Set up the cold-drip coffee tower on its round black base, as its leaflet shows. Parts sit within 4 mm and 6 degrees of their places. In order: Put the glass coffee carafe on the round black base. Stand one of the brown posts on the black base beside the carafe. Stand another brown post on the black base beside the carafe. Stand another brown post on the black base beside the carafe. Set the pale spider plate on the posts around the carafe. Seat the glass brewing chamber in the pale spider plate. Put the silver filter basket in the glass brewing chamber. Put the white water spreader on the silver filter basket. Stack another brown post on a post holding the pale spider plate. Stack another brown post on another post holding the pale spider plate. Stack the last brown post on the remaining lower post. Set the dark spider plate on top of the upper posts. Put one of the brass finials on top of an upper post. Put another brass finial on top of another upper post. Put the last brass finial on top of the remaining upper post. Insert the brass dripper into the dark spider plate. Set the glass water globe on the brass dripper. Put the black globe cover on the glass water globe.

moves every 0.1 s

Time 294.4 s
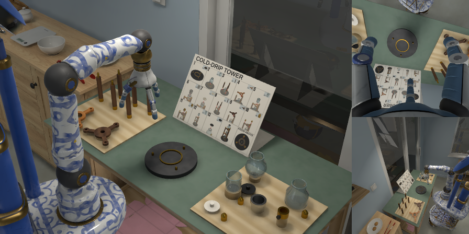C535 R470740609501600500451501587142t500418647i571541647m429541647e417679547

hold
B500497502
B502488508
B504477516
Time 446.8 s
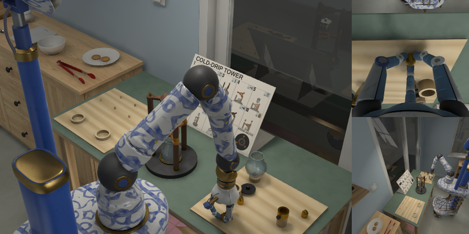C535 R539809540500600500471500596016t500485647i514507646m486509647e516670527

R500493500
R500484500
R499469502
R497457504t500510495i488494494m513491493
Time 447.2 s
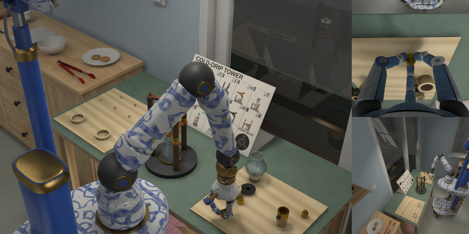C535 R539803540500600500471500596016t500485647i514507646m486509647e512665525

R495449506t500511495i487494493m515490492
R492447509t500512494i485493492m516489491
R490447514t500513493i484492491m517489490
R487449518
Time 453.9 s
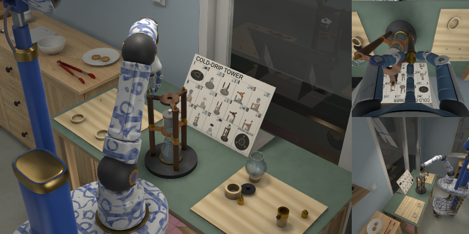C535 R474734624501600500471500596028t500478646i519511646m480511647e474655544

R506470496
R517471489
R531479482t500499500
R542491475
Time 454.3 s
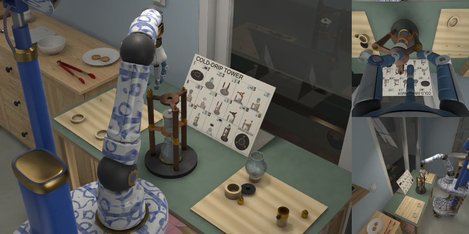C535 R481723619501600501471500596034t500475647i521512647m478513647e474652539

R547501472500499500500
R547508472
R547512472500500500500
R547515471
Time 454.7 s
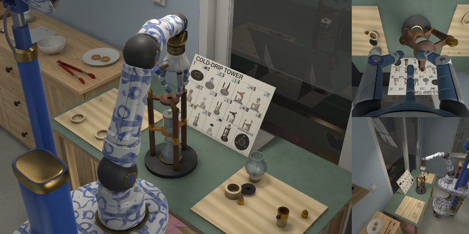C535 R499725609501600501470499595034t500475647i522512647m478513647e478649531

R547516471
R546518472
R545520473
R545521473
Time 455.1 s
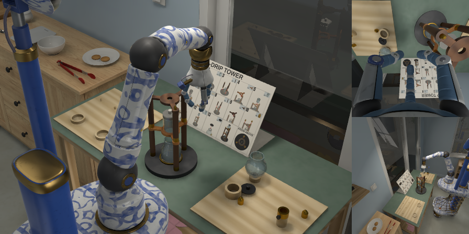C535 R520734596500600501470499596034t500475647i522512647m478513647e483649528

R545521473
R545522473
R544523473
R544524473
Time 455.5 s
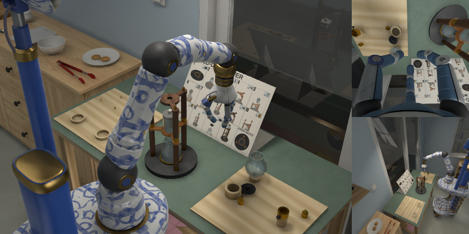C535 R537742586500600500470500595034t500475647i522513647m478513647e491652527

R543524474
R543525474
R543526474
R542527474
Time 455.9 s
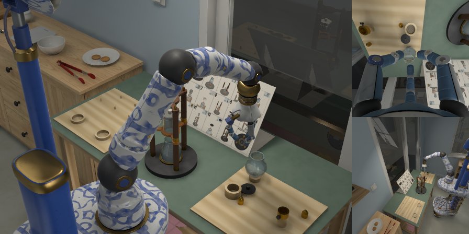C535 R555752576500600500470500595034t500475647i522513647m478513647e502658526

R542527474
R541527475
R542529475
R541530475
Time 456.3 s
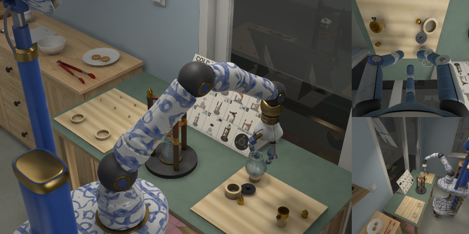C535 R575765564499600500470500595034t500475647i522513647m478513647e514667525

R541531475
R540532476
R538533477
R537535478501500499500
